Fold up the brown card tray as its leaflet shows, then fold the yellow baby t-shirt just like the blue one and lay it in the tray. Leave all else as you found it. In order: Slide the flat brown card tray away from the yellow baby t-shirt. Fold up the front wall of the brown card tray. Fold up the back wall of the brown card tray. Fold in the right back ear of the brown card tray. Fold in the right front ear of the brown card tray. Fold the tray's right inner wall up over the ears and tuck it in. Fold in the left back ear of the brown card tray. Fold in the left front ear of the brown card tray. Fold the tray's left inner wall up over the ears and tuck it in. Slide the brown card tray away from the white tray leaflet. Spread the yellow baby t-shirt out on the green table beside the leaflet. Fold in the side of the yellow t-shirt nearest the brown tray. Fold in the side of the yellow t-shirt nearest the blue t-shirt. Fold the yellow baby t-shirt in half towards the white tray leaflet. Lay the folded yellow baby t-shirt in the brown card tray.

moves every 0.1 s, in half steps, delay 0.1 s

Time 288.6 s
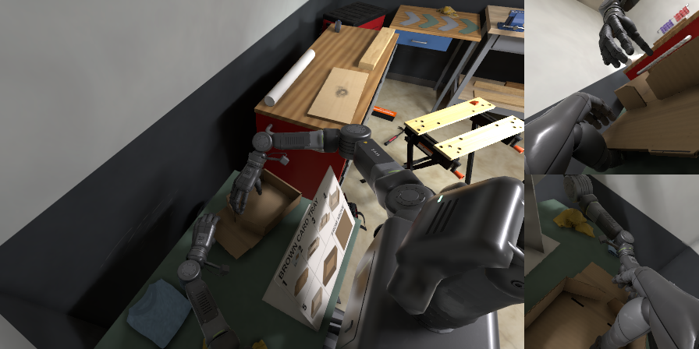C549 R483690380500598480442484420096t515488623i521606624m504606625r487607622l472604602e570635406 L451711368508574567491567426047t515484625i521423625m504422625r488422622l472420610e485680255

R489506470500504494500e479464503
R494506478502506493500e483466502
R497508484503506495500e486464502
R499508490503506495500e487470501
R500506494503508495500e490472501
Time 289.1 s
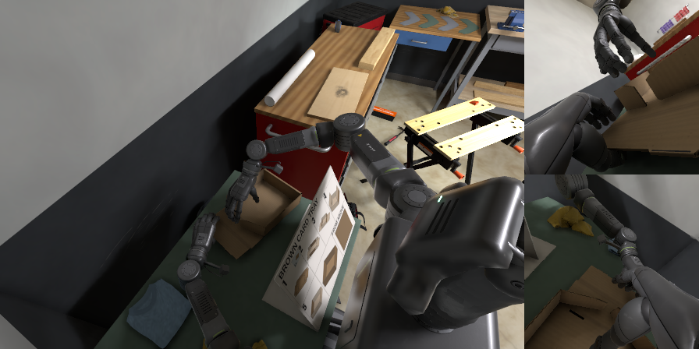C549 R481692374505598481438488423096t515488623i521606624m504606625r487607622l472604602e565626407 L451711368508574567491567426047t515484625i521423625m504422625r488422622l472420610e485680255

R502504496503508495500e493474501
R504504499505506496500
R504502499503504497500e497486500
R503500500e496486498
R500498500500502500500
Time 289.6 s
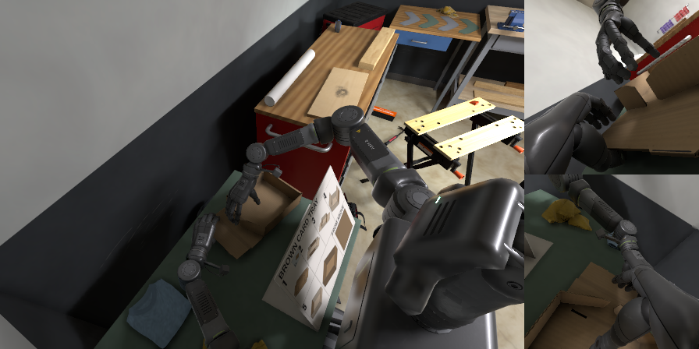C549 R482694374508598483433493426096t515488623i521606624m504606625r487607622l472604602e564621407 L451711368508574567491567426047t515484625i521423625m504422625r488422622l472420610e485680256

hold
hold
hold
R502506496502500499500 Lt500497500i500502500m500502500r500503500l500501500
R502518496 Li500501500m500501500r500506500l500506500
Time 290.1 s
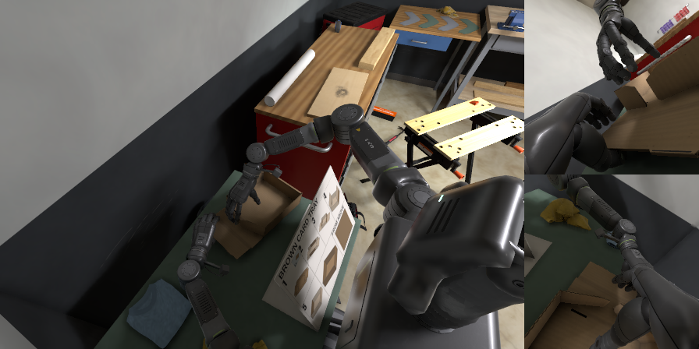C549 R482695375508598483433493426096t515488623i521606624m504606625r487607622l472604602e563621407 L451711368508574567491567426046t515484625i521423625m504423625r488422622l472420610e485680256

R500524497502500499500 Lt500492499i500504500m500502500
R500522497502498499500 Lt500494499r500504500l500506500
R500522497 Lt500494499i500504500m500502500r500503500
R500522497503500500500 Lm500502500r500503500l500503500
R500522497 Lt500496500i500503500m500503500
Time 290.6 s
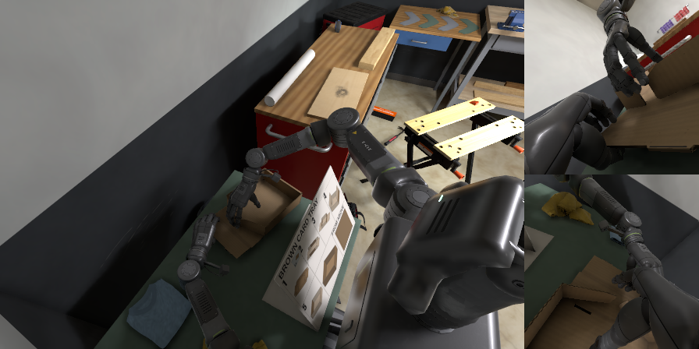C549 R482701375509598484433495426096t515488623i521606624m504606625r487607622l472604602e561624406 L451711368508574567491567426035t515476624i521428625m504425625r488430622l472427610e485680256

R502522496503500497500 Lr500502500l500503500
R500522497 Lt500496500i500503500m500503500r500502500
R500520497502500499500 Lt500496500i500503500m500503500r500503500l500503500
R500512497 Lm500503500r500503500l500503500
Lt500499500r500504500l500503500
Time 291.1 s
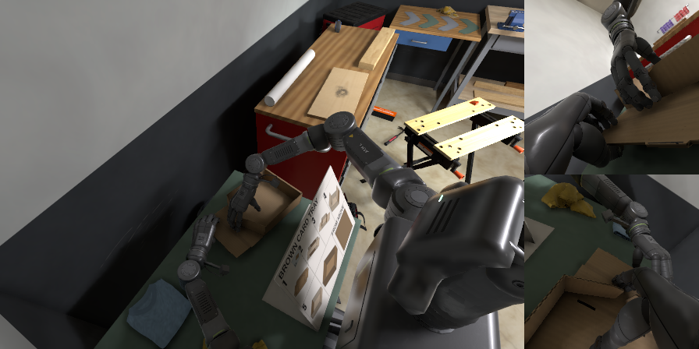C549 R482707374511598486433497426096t515488623i521606624m504606625r487607622l472604602e559627405 L451711368508574567491567426026t515471624i521432625m504430625r488433622l472431610e485680256

Lt500499500i500502500m500502500r500504500l500503500
Lm500502500
Lr500502499l500502500
Lt500498500i500501500m500502500r500503499
Li500501500l500502500
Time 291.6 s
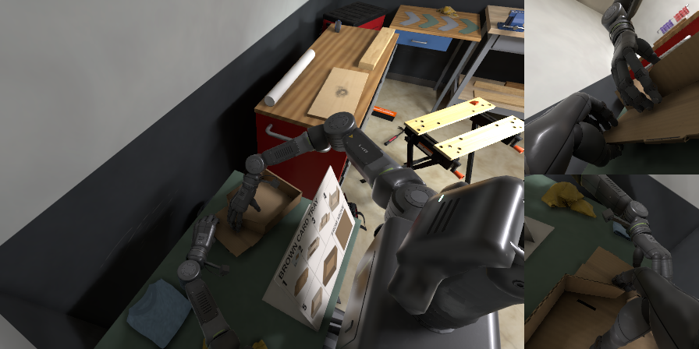C549 R482707374511598486433497426096t515488623i521606624m504606625r487607622l472604602e559627405 L451711368508574567491567426024t515472624i521434625m504432625r488435622l472435610e485680256

Lt500497500r500502499
Li500502500m500501500
Lt500496499m500502499l501501500
Lt500495499i500503500m500502500r500501500
Li500503499m500502500l500502500
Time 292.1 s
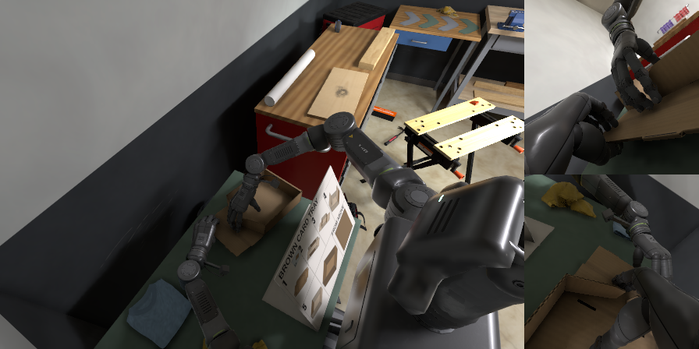C549 R482707374511598486433497426096t515488623i521606624m504606625r487607622l472604602e559627405 L451711368508574567491567426019t515468624i521436625m504434625r488436621l473437610e485680256

Lm500502500
Lm500503499r500502499
Lt500497499
hold
hold
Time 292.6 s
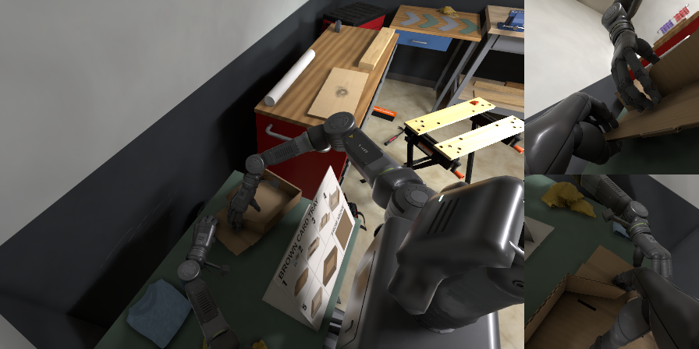C549 R482707374511598486433497426096t515488623i521606624m504606625r487607622l472604602e559627405 L451711368508574567491567426014t515466623i521438625m504435625r487437621l472438610e485680256

R508500506e504494502 Li500501500r500499500
R517502517 Lt500499500i500502500m500503499
R521502521
R520504520
R520504520 Lt500498500l500501500
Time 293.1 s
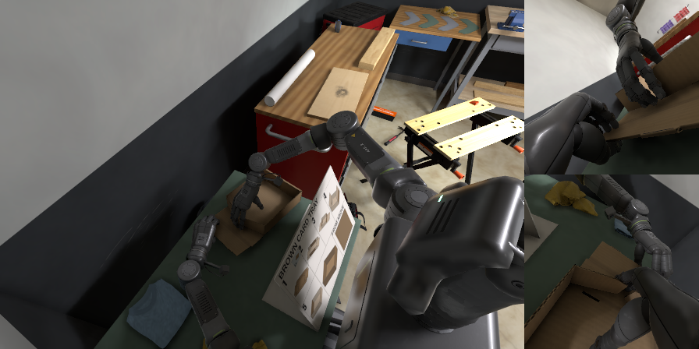C549 R485708379511598486433497426096t515488623i521606624m504606625r487607622l472604602e563627406 L451711368508574567491567426014t515466623i521439625m504436625r487436621l472438610e485680256

R520504520
R519504518
R517502517
R516502515
R518502514
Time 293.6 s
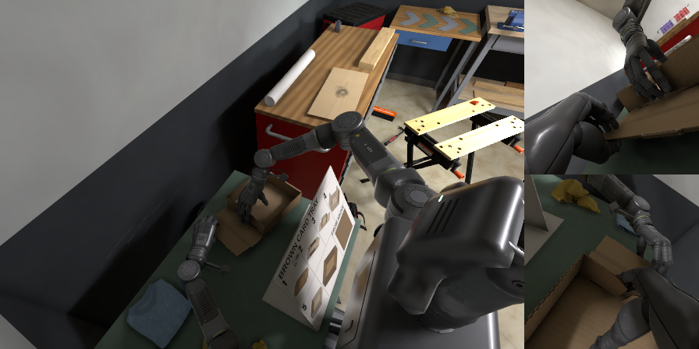C549 R490710384511598486433497426096t515488623i521606624m504606625r487607622l472604602e567628407 L451711368508574567491567427013t515465623i521439625m504436625r487435621l472439610e485680256

R518502514
R515502514 Li500501500
R511508509
R505512503
R502512499 Lt500498500m500503500l500501500
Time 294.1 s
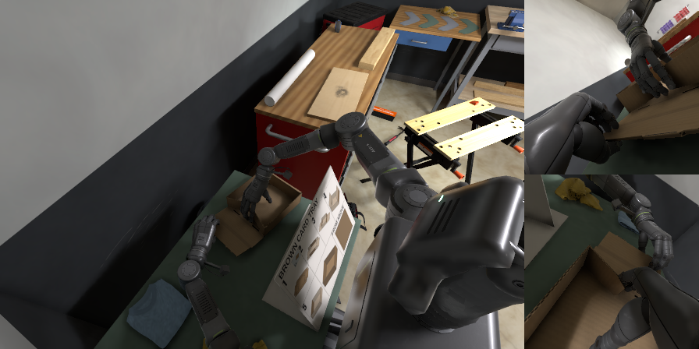C549 R493712387511598486433496426096t515488623i521606624m504606625r487607622l472605602e569629407 L451711368508574567491567427012t515465623i521440625m504437624r487435621l472439610e485680256

R502512499
R503514497e492500499 Lt500497500i500501500
R503514497e489502499 Lm500503499l501502499
Rl501500500e494504500 Lt500496499
Li500502500
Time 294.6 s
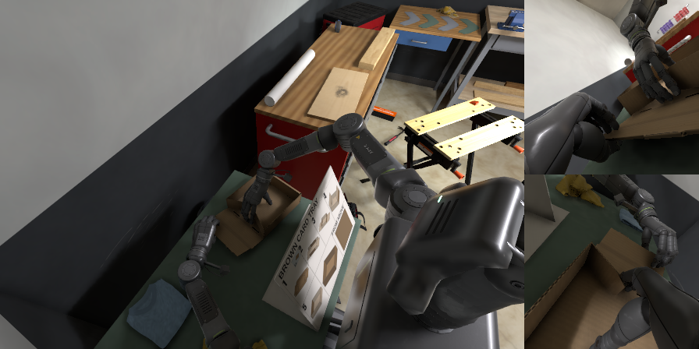C549 R493715387510598486433496426096t515488623i521606624m504607625r487607622l472605602e568630407 L451711368508574567491567427010t515465624i521441625m504439625r487435621l473440609e485680255

R502500499 Lt500496499l500501500
hold
Rl499500500 Ll499501500
R502502499m500499501 Lm500503500
R502504499i499499500
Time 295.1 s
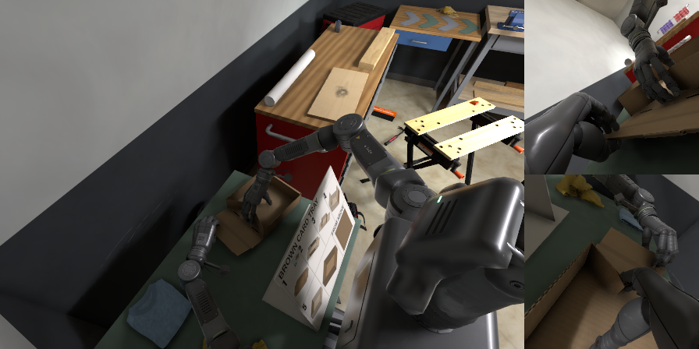C549 R493715387510598486433496426096t515488623i521606624m504607625r487607622l472604602e568630407 L451711368508574567491567427008t516464623i521443625m504439625r487436621l472439610e485680255

R502504499 Ll500502499
R502504499 Lm500502499
R503504497i500501500 Li500501500
R503504497m500497501 Lt500496499
R503504497i501500500l499502499 Ll499501500
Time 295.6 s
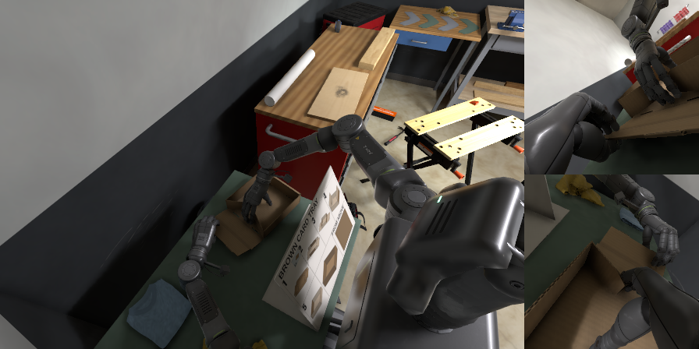C549 R493716387510598486433496426096t515488623i521606624m504608625r487607622l472603603e568631407 L451711368508574567491567427007t515464623i521443625m504440625r487436621l472439609e485680255

R502506499
Rm499496500
hold
Ll500502500
Rt501500500m499496501
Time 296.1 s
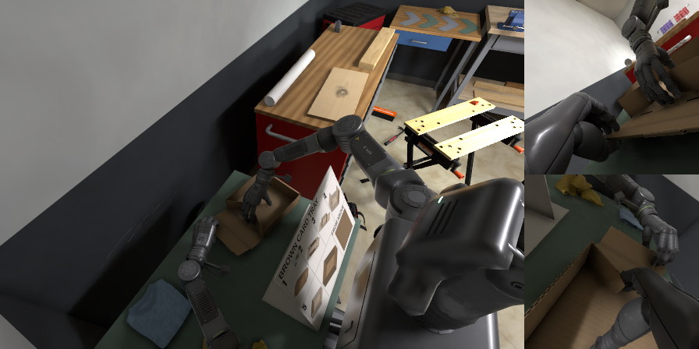C549 R493716388510598486433496426096t514487623i521606624m504608625r487607622l472605602e567631407 L451711368508574567491567427006t515463623i521444625m504440625r487436621l472439609e485680256

Rm499495501
L502492499498500501500
R505506496 L503488500497500503500
Rt501501501m499495502l500499500 L504486502495500504500t500496499m500501500
L504486502494500502500
R504506499t502502501 L504484502494500502500
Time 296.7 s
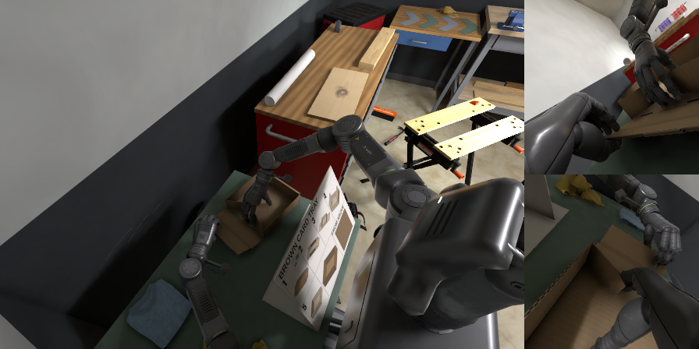C549 R493716387509598485433495426096t515487622i521606624m504607625r487607622l472604602e567631407 L452709368506576565489565425006t515464624i521444625m504441625r487436621l472439610e484680255

R504508499t502502501l500502499 L504486502495498504500
Rl499503499 L504486502495498504500
Rm499495502 L504486502495500504500
Rt501502501l500499501 L505484503495500504500
Rl501496502 L505486503495500504500
